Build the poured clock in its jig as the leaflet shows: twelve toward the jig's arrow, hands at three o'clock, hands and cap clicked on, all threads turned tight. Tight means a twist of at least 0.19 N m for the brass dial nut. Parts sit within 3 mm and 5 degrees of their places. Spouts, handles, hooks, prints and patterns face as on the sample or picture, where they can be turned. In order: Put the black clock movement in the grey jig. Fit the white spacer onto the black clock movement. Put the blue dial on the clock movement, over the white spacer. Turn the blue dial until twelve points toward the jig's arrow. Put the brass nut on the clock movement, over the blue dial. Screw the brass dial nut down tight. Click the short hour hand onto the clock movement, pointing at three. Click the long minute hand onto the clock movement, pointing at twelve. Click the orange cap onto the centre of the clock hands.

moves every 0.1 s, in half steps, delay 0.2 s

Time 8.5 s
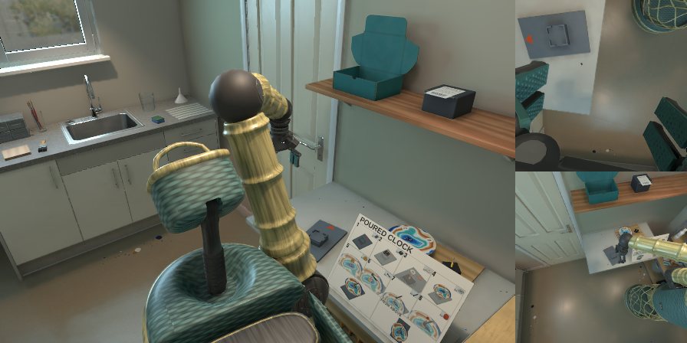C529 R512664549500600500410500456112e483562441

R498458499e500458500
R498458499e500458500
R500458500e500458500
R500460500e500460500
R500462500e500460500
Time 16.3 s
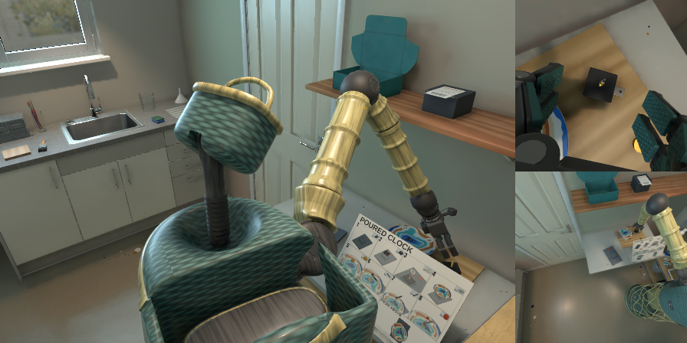C529 R667736515551586491483500401090e566584522

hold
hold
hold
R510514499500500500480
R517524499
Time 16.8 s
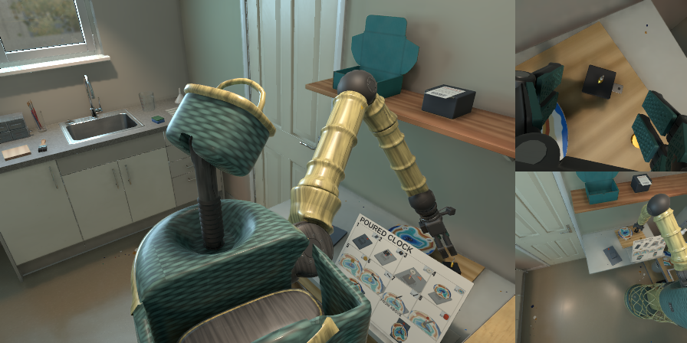C529 R665735515551586491483500401090e568585521

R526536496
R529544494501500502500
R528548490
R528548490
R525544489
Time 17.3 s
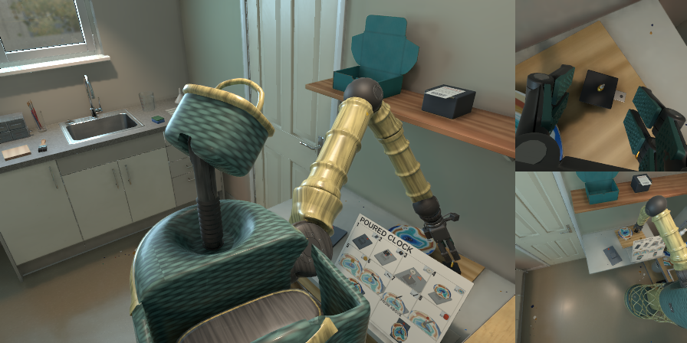C529 R670741514551586491483500401070e575592522

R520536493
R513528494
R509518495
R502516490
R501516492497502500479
